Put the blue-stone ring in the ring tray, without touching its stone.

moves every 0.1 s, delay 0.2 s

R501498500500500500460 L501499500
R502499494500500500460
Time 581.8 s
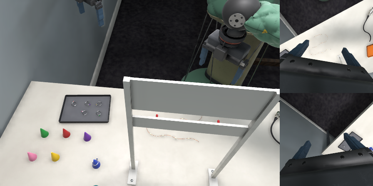C552 R449627446500600500572500431110e443589572 L560632380500600500572500430110e676595333

R503501484500499500460
R504503472500498500460
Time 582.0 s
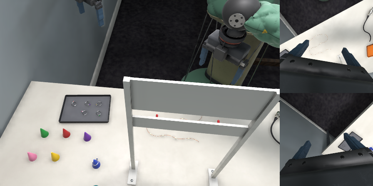C552 R450627445500600500572500431093e443589571 L560632380500600500572500431110e676595333

R505503463499497501461
R506504455499496501500
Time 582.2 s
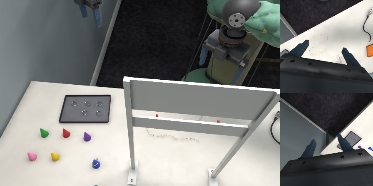C552 R450628442500600500573500431061e443589568 L560632380500600500572500431110e676595333

R506505450499496501500
R507506445499496501500e501502441 L502498501
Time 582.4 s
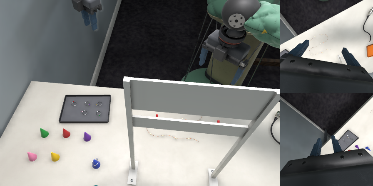C552 R451629433500600500574500433032e442589561 L560633380500600500572500430110e676595333

R507506446499496501500e504501441 Le496501500
R507506445499496501500e507501439
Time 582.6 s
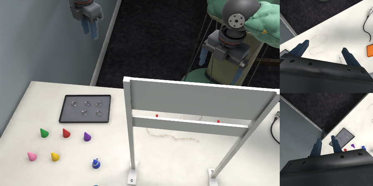C552 R452631419500600499577500436032e442590545 L560633380500600500572500430110e676594333

R506507445499496501500
R505504444499496501500
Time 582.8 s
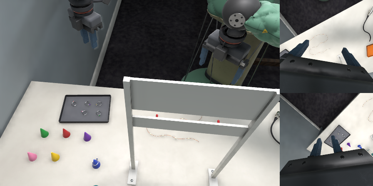C552 R453633407499600499579500438032e443590533 L560633380500600500572500430110e676595333

R505506445499496501500
R506507446499496500500
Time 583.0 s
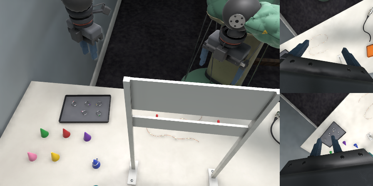C552 R454634395499600499580500441032e446590522 L560632380500600500572500431110e676595333

R506507446499496500500
R506506445498496501500
